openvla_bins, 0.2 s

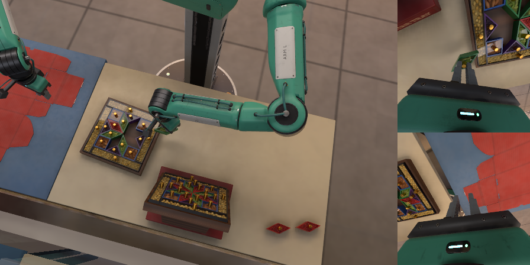R -566 -140 1066, -5 33 94, -90 -41 10, 24. L -122 -22 1094, -5 33 94, -72 -66 20, 11. Base. Camera 1139, 5 -33 -94

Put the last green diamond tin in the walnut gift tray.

128 128 128 128 128 128 55 89 128 126 129 128 132 0 128 128 128
